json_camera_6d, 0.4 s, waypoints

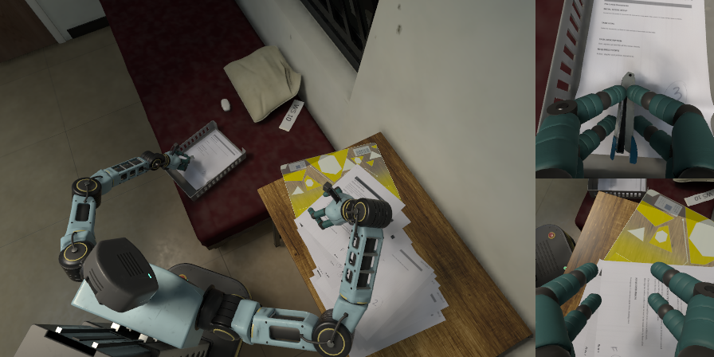R 161 83 980, -35 1 94, 69 -67 27, 50, tips 18 -33 131, 19 33 131, -19 33 131, -19 -33 131. L -393 -88 1605, 43 -6 90, 73 60 -31, 0, tips 19 9 128, 19 -6 127, -19 -15 130, -19 15 130. Camera 1814, -4 -41 -91
{"right": {"position": [0.161, 0.083, 0.980], "rotation": [-0.626, -0.746, -0.227, 0.694, -0.666, 0.272], "gripper": 0.050, "thumb": [0.018, -0.033, 0.131], "index": [0.019, 0.033, 0.131], "middle": [-0.019, 0.033, 0.131], "ring": [-0.019, -0.033, 0.131]}, "left": {"position": [-0.393, -0.088, 1.605], "rotation": [0.524, -0.794, -0.307, 0.734, 0.604, -0.310], "gripper": 0.000, "thumb": [0.019, 0.009, 0.128], "index": [0.019, -0.006, 0.127], "middle": [-0.019, -0.015, 0.130], "ring": [-0.019, 0.015, 0.130]}}

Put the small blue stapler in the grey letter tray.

{"right": {"position": [0.161, 0.083, 0.980], "rotation": [-0.626, -0.746, -0.228, 0.694, -0.666, 0.272], "gripper": 0.050, "thumb": [0.018, -0.034, 0.131], "index": [0.019, 0.033, 0.131], "middle": [-0.019, 0.033, 0.130], "ring": [-0.019, -0.034, 0.131]}, "left": {"position": [-0.391, -0.081, 1.619], "rotation": [0.524, -0.793, -0.311, 0.734, 0.606, -0.307], "gripper": 0.000, "thumb": [0.019, 0.009, 0.128], "index": [0.019, -0.007, 0.127], "middle": [-0.019, -0.005, 0.127], "ring": [-0.019, 0.006, 0.126]}}
